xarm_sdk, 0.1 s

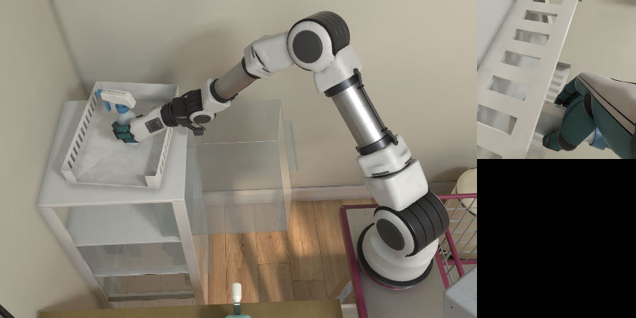R 932 -488 287, 67 -60 -43, 67 75 0, 45, tips 14 15 124, 20 75 125, 4 75 125, -12 74 122. Camera 637 414 1260, 0 -62 -78, -100 4 -2
arm.set_servo_cartesian([932.3, -488.3, 287.4, 179.9, 64.7, 138.1])
arm.set_gripper_position(396)
arm.move_thumb(14.4, 15.1, 124.5)
arm.move_index(20.5, 75.1, 125.4)
arm.move_middle(3.7, 74.6, 125.3)
arm.move_ring(-12.3, 73.7, 121.9)

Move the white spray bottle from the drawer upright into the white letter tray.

arm.set_servo_cartesian([932.2, -488.6, 283.9, 179.1, 65.5, 137.4])
arm.set_gripper_position(264)
arm.move_thumb(13.2, 44.1, 117.5)
arm.move_index(20.1, 58.5, 121.6)
arm.move_middle(4.1, 66.3, 123.3)
arm.move_ring(-12.4, 69.0, 121.1)
